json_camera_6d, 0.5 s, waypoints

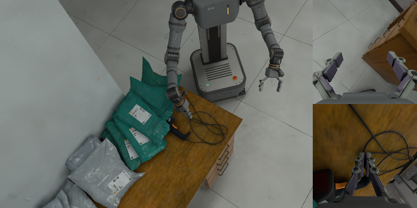R 203 73 1834, 47 58 67, 81 1 -58, 3. L 689 -75 1809, -7 95 31, -98 -1 -19, 106. Camera 2492, -21 -41 -89
{"right": {"position": [0.203, 0.073, 1.834], "rotation": [0.346, -0.817, 0.462, 0.812, 0.014, -0.583], "gripper": 0.003}, "left": {"position": [0.689, -0.075, 1.809], "rotation": [0.179, 0.319, -0.931, -0.982, -0.005, -0.191], "gripper": 0.106}}

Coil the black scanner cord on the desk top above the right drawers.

{"right": {"position": [0.201, 0.074, 1.846], "rotation": [0.424, -0.818, 0.388, 0.803, 0.141, -0.579], "gripper": 0.000}, "left": {"position": [0.690, -0.075, 1.809], "rotation": [0.179, 0.318, -0.931, -0.982, -0.006, -0.191], "gripper": 0.106}}
